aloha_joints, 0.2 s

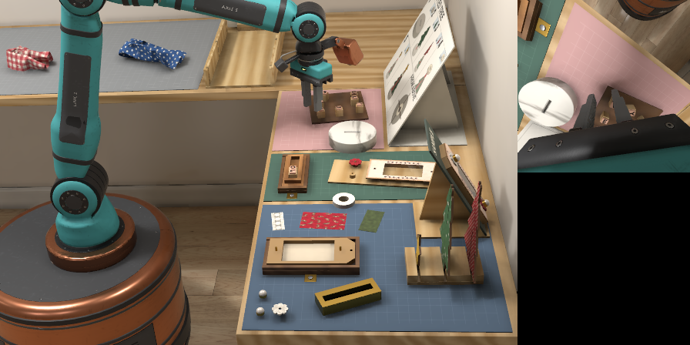R joints -7 8 100 0 72 -43, 721 77 868, 0 -1 -100, -76 65 0, 29. Camera 983 -1813 1862, -18 83 -53, 98 17 -8
[-0.119, 0.140, 1.747, -0.007, 1.256, -0.745, 0.26]

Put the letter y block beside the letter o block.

[-0.215, 0.164, 1.724, -0.006, 1.250, -0.457, 0.26]
